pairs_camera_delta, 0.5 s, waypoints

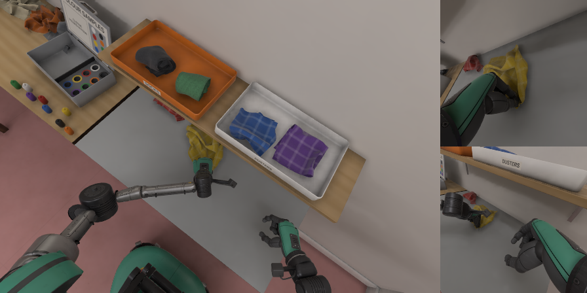R 141 259 754, -51 10 86, 28 -92 28, 16, tips 15 25 124, 15 68 125, 6 43 74, -10 40 66, -22 39 59. L -60 110 1001, -11 39 92, -2 92 -39, 0, tips 12 -46 125, 19 -52 126, 7 -44 72, -10 -40 64, -21 -39 58. Base. Camera 978, 11 -39 -91

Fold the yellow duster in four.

R: position x=+0 y=+0 z=+1 grip=+1 thumb thumb_x=+0 thumb_y=+0 thumb_z=+0 index index_x=+0 index_y=+0 index_z=+0 middle middle_x=+0 middle_y=+1 middle_z=+1 ring ring_x=+0 ring_y=+0 ring_z=+0 little little_x=+0 little_y=+0 little_z=+0 | L: position x=-1 y=+2 z=+4 rotation rx=-0.1 ry=-0.2 rz=+0.1 grip=+1 thumb thumb_x=+6 thumb_y=-31 thumb_z=-14 index index_x=+3 index_y=+29 index_z=-16 middle middle_x=+0 middle_y=-1 middle_z=-4 ring ring_x=+0 ring_y=+0 ring_z=-5 little little_x=+1 little_y=+0 little_z=-4 | base forward=+0 left=+0 turn_left=+0.0
